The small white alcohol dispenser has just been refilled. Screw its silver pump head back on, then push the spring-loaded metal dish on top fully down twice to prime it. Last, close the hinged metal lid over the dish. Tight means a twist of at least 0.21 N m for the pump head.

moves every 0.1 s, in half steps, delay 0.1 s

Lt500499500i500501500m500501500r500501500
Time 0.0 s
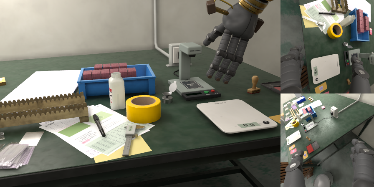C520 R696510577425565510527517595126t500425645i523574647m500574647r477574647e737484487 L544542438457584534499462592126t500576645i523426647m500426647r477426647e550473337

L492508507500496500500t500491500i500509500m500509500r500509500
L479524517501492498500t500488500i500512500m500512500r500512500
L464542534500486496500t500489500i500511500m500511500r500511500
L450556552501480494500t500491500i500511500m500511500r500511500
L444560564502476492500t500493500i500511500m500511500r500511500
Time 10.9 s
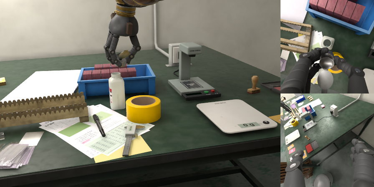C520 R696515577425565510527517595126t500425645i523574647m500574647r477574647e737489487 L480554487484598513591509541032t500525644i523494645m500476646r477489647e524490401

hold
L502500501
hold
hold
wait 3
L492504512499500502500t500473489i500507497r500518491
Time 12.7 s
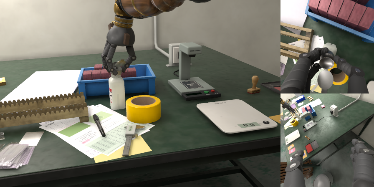C520 R696514577425565510527517595126t500425645i523574647m500574647r477574647e737489486 L476563495479597510589515542032t500525644i523494645m500476646r477489646e530495415

L496500505
L495500502498500499500
L495502502497500497500
L495502502494500493500
L497504503490500489500
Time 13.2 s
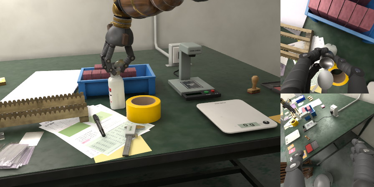C520 R696515577425565510527517595126t500425645i523574647m500574647r477574647e737489487 L475563496480598509590514542032t500525644i523494645m500476646r477489646e530495418

L497504503487500485500i500506498m500520492
L497504503486500483500
L499504502488500483500
L503502499489500486500
L502502496493500492500
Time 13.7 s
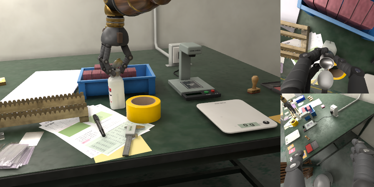C520 R696515577425565510527517595126t500425645i523574647m500574647r477574647e737489486 L474565496494600498591506541032t500525644i523494646m500476646r477489646e530489431

L501504498
L501506498
L500504500
L500504500
hold
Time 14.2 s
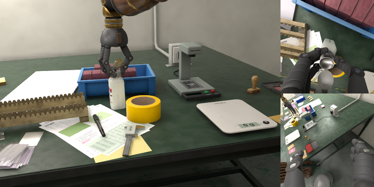C520 R696515577425565510527517595126t500425645i523574647m500574647r477574647e737489487 L475565496497600495591504541032t500525644i523494646m500476646r477490646e530487435

hold
L500512500
L501520498500504500500
L501520498500524500500
L501520498498550499500
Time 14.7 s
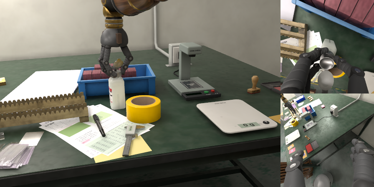C520 R696514577425565510527517595126t500425645i523574647m500574647r477574647e737489487 L475566496497600495592505539032t500525644i523494646m500476646r477490646e530487436

L501520498498574499500
L501520498500590500500t500472488i500511494m500516496r500516494
L501520498500596500500
L501520498498598499500
L499520497498600499500
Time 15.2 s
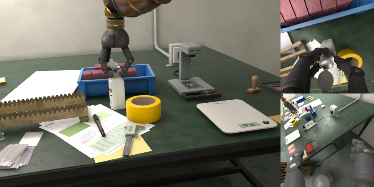C520 R696514577425565510527517595126t500425645i523574647m500574647r477574647e737489487 L475566496494600498596505472032t500525644i523495645m500475646r477489646e530489432

L499520497498600499500
L499520497500598500500
L499520497501598498500
L499520497499600497500
L499520497498600499500
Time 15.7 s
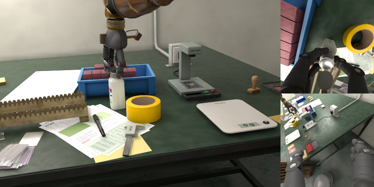C520 R696514577425565510527517595126t500425645i523574647m500574647r477574647e737489487 L475566496494600503536505407032t500525644i523495645m500475646r477489646e530491428

L499520497498598499500
L499520497498598499500
L499520497499600497500
L499520497499600497500
L498520499498598499500
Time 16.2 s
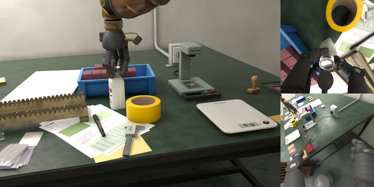C520 R696514577425565510527517595126t500425645i523574647m500574647r477574647e737489487 L475566496498600506455504411032t500525644i523495644m500475646r477489646e529490428

L498520499498598499500
L499520497498600499500
L498520499498600499500
L498520499498598499500
L501520498498598499500
